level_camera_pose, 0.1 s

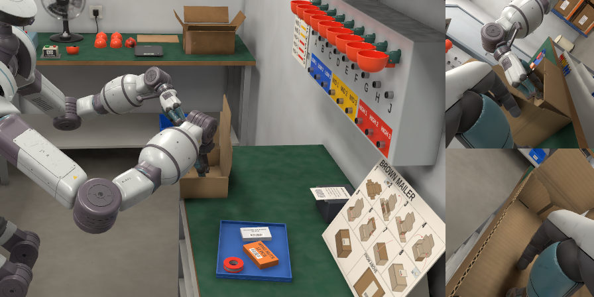R -25 925 1769, 20 97 -12, -8 14 99, 17, tips 21 32 153, 22 85 155, 8 54 93. L -112 845 2004, 48 82 -30, -19 43 88, 30, tips 21 -23 153, 21 -93 155, 9 -54 93. Base. Camera 952, 2 41 91, 100 -4 0
R494731692520597488492514599017t500500500i500500500m500500500 L472711751548582470481543588030t500500500i500500500m500500500 B500500500

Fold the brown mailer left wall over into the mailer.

R493734692519597486492516598020i499505501 L477709742541587471482539590031i500499500m500500499
